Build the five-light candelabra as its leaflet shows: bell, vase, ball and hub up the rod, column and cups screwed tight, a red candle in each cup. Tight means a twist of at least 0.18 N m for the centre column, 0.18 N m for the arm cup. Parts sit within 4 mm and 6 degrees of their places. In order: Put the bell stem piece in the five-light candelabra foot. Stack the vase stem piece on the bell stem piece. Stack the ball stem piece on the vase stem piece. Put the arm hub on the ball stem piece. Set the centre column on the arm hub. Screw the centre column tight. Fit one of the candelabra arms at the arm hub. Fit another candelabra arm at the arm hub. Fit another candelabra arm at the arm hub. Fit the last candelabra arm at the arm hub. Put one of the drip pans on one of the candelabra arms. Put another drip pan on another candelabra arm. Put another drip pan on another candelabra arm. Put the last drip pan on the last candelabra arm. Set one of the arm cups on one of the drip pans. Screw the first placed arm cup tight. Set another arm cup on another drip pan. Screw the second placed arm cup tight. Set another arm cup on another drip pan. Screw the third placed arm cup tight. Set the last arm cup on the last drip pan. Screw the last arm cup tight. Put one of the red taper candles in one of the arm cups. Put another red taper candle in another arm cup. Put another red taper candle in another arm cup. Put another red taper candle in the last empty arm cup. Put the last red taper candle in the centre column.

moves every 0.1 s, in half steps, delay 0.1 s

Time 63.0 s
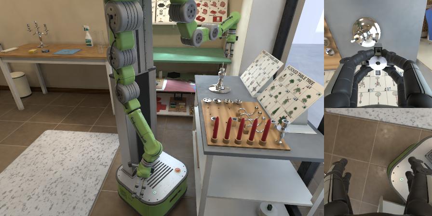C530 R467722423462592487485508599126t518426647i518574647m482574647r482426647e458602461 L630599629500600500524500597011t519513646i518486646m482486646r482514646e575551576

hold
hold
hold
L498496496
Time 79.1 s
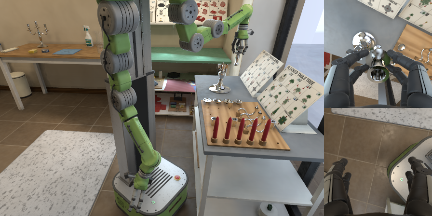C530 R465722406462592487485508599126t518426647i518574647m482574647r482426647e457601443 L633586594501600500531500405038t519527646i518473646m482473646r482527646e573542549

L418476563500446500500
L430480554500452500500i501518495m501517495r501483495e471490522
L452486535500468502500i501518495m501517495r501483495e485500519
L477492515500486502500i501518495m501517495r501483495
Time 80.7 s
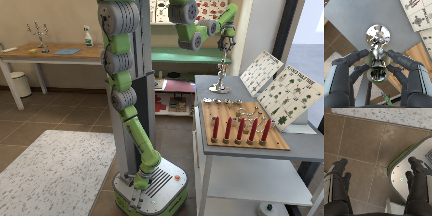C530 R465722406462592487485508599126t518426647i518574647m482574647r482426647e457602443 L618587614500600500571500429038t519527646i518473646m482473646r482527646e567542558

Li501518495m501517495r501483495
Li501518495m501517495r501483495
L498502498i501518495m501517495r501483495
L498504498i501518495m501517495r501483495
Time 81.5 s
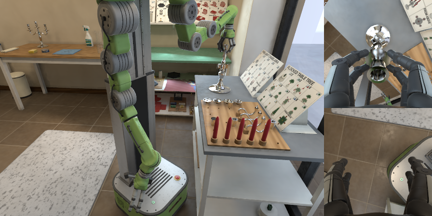C530 R465722406462592487485508599126t518426647i518574647m482574647r482426647e457602443 L618589614500600500570500429038t519527646i518473646m482473646r482527646e567544558

Li502518494m502517495r502483495
Li502518494m502517495r502483495
L498498498500504500500i502518494m502517495r502483495
L498498498500522500500i502518495m502517495r502483495
L498498498500546500500i502518495m502517495r502483495
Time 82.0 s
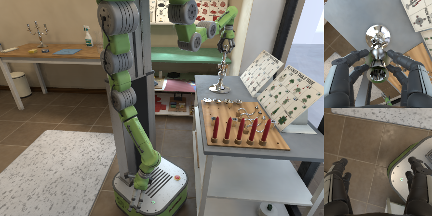C530 R465722406462592487485508599126t518426647i518574647m482574647r482426647e457602443 L618590614500600500570500428038t519527646i518473646m482473646r482527646e567545558

L498498498500576500500i502518495m502517495r502483495e504518504
L498498498500600500500i502518495m502517495r502483495
L498498498500612500500i502518494m502517495r502483495
L500498498500614500500i502519494m502517495r502483495e502502502
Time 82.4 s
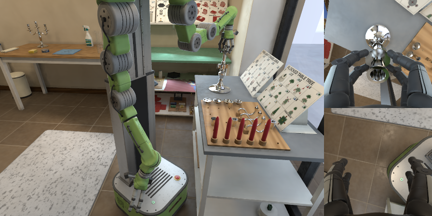C530 R465722406462592487485508599126t518426647i518574647m482574647r482426647e456602444 L618590614500600500527500404038t519526646i518472646m482473646r482527646e568548558

L500498498500614500500i502519494m502517495r502483495
L498498498502614500500i502518495m502517495r502483495e500498500
L498498498502614498500i502518495m502517495r502483495
L500498498500612500500i502518495m502517495r502483495e500500500
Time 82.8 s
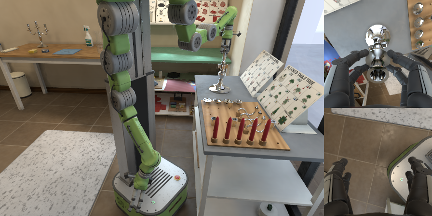C530 R465722406462592487485508599126t518426647i518574647m482574647r482426647e456602444 L618590614500600500448500415038t519527646i518473646m482473646r482527646e568548559

L500498498500612500500i502518494m502518495r502483495e502496502
L500498498500614500500i502518494m502517495r502483495e502498500
L498498498500614500500i502518494m502517495r502483495e500502500
L498498498502614500500i502518495m502517495r502483495e500500500
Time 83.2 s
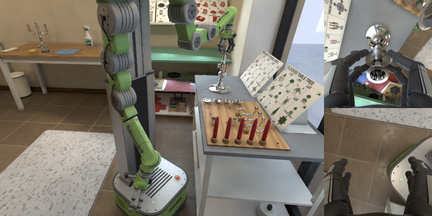C530 R465722406462592487485508599126t518426647i518574647m482574647r482426647e457601443 L618590614500600500402500479038t519527646i518473646m482473646r482527646e568548559

L500498496502614500500i502518495m502517495r502483495e500498498
L498498496500614500500i502518495m502517495r502483495
L498498498500614500500i502518495m502517495r502483495e502504502
L498498498500614500500i502518495m502517495r502483495e500502500
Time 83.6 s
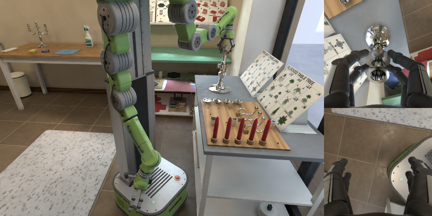C530 R465722406462592487485508599126t518426647i518574647m482574647r482426647e457601443 L618590614500600500418500558038t519527646i518473646m482473646r482527646e568549559

L498498496502612500500i502518494m502517495r502483495e500502500
L498498498502614500500i502518495m502517495r502483495e500502500
L498498498500614500500i502518495m502517495r502483495e500500500
L498498498500614500500i502518495m502517495r502483495e500500500
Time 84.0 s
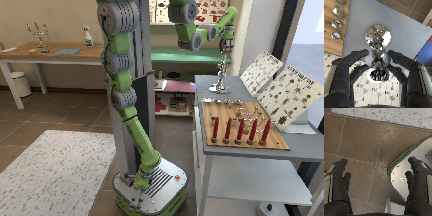C530 R465722406462592487485508599126t518426647i518574647m482574647r482426647e457601443 L618590614500600500486500599038t519527646i518473646m482473646r482527646e568549558

L498498498500614500500i502518495m502517495r502483495e500502500
L498500498502614500500t499491497i501514496m501513496r501487496e500504500
L498500498502614500500t500497499i500505499m500504499r500495499e500502498
L498500498500602500500t500501500i500499500m500499500r500501500
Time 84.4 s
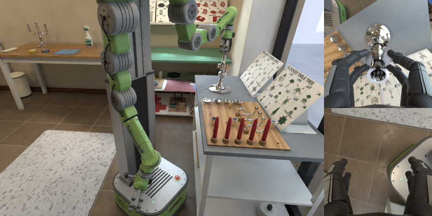C530 R465722406462592487485508599126t518426647i518574647m482574647r482426647e457601443 L618590614500600500563500577038t519527646i518473646m482473646r482527646e568549559

L498500498500546500500t500501500i500499500r500501500
L500500498500480500500t500501500i500498500m500498500r500501500
L498500498500428500500t500502500i500498500m500498500r500502500
L498498498500400500500t500504500i500496500m500496500r500504500
